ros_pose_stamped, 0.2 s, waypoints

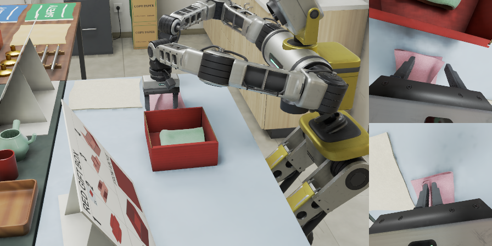R 419 -295 44, 13 -1 -99, -99 1 -13, 9. L 452 -76 34, 0 0 -100, 100 0 0, 75. Base. Camera 602 1300 739, -14 -87 -48, -99 16 -1
right_pose: {position: {x: 0.4185, y: -0.2949, z: 0.0443}, orientation: {x: -0.702, y: 0.709, z: -0.048, w: 0.043}}
right_gripper: {position: 0.0090}
left_pose: {position: {x: 0.4518, y: -0.0761, z: 0.0335}, orientation: {x: 0.708, y: 0.707, z: 0.002, w: 0.001}}
left_gripper: {position: 0.0752}
base: {forward: 0.0000, left: 0.0000, turn_left: 0.000}

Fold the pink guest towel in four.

right_pose: {position: {x: 0.4185, y: -0.2949, z: 0.0313}, orientation: {x: -0.703, y: 0.709, z: -0.047, w: 0.043}}
right_gripper: {position: 0.0095}
left_pose: {position: {x: 0.4520, y: -0.0761, z: 0.0334}, orientation: {x: 0.707, y: 0.707, z: 0.002, w: 0.001}}
base: {forward: -0.0002, left: 0.0000, turn_left: 0.000}
